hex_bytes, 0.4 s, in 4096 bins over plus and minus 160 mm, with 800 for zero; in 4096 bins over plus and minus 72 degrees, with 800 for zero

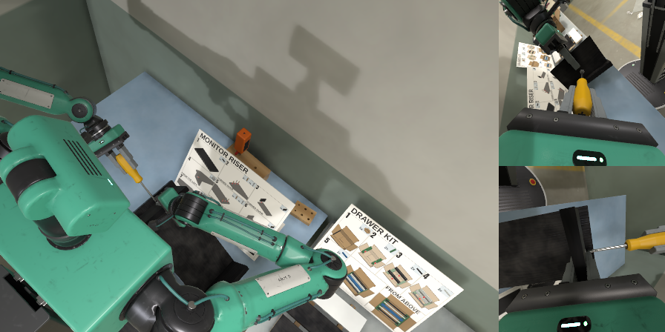R -111 1105 465, -44 82 38, -62 -58 53, 16. L -217 1044 557, 62 58 -52, -75 63 -20, 27. Base. Camera 1378, 12 86 49, 99 -14 0

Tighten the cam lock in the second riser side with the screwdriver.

800800800800800800FFF7FF7FF7F17F780881AFFF800800800
